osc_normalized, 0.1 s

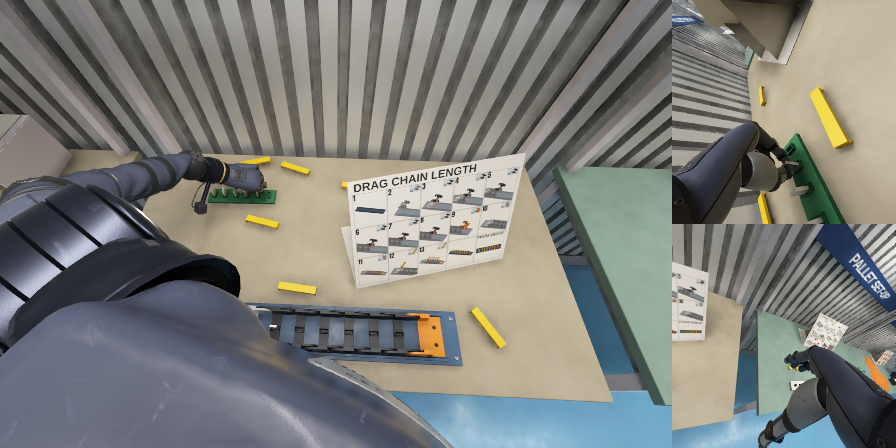R 441 -440 422, 0 0 -100, 100 0 0, 96, tips 15 -12 123, 21 106 124, 4 106 125, -13 107 122, -28 104 102. L 427 538 39, 35 21 -91, -53 85 0, 0, tips 15 -41 124, 16 -55 125, 6 -43 71, -10 -40 63, -21 -39 57. Base. Camera 107 37 752, 43 28 -86, 55 -84 0

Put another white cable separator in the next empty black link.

[0.000, 0.000, 0.000, 0.000, 0.000, 0.000, -1.00, 0.000, 0.000, 0.000, 0.000, 0.000, 0.000, 0.000, 0.000, 0.000, 0.000, 0.000, 0.000, 0.000, 0.000, 0.000, -0.005, -0.004, 0.046, 0.000, 0.000, 0.000, 1.00, 0.000, 0.000, 0.000, 0.000, 0.000, 0.000, 0.000, 0.000, 0.000, 0.000, 0.000, 0.000, -0.001, -0.001, -0.007, 0.000, 0.000, 0.000]
